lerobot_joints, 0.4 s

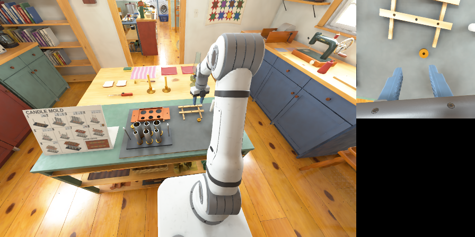R joints 7 28 99 1 53 -23, 592 -66 201, 0 1 -100, 26 -97 -1, 42. Torso joints 511. Base. Head -7 49. Camera 1 140 739, 65 -8 -75, -12 -99 0
{"j1.pos": 7.3, "j2.pos": 27.7, "j3.pos": 99.4, "j4.pos": 0.7, "j5.pos": 53.1, "j6.pos": -22.7, "grip.pos": 38, "t1.pos": 510.7, "forward.pos": 0.0, "left.pos": 0.0, "turn_left.pos": 0.0, "pan.pos": -7.0, "tilt.pos": 49.0}

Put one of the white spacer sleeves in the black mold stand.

{"j1.pos": 15.0, "j2.pos": 36.4, "j3.pos": 85.6, "j4.pos": 0.0, "j5.pos": 57.7, "j6.pos": -29.6, "grip.pos": 38, "t1.pos": 510.7, "forward.pos": 0.1, "left.pos": 0.0, "turn_left.pos": 0.0, "pan.pos": -6.9, "tilt.pos": 49.0}
